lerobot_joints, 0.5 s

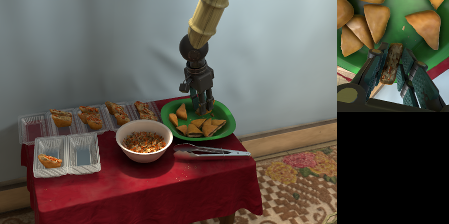R joints 115 0 -2 98 -25 -26 -35, 700 -284 470, -13 -21 -97, 84 -54 0, 25. Torso joints 401. Camera 313 907 1295, 32 -76 -57, -91 -42 4
{"j1.pos": 115.3, "j2.pos": -0.1, "j3.pos": -1.7, "j4.pos": 98.4, "j5.pos": -24.6, "j6.pos": -26.5, "j7.pos": -35.2, "grip.pos": 23, "t1.pos": 400.8}

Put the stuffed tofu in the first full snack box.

{"j1.pos": 120.9, "j2.pos": 1.4, "j3.pos": 1.8, "j4.pos": 97.6, "j5.pos": -22.4, "j6.pos": -30.3, "j7.pos": -35.6, "grip.pos": 22, "t1.pos": 400.8}
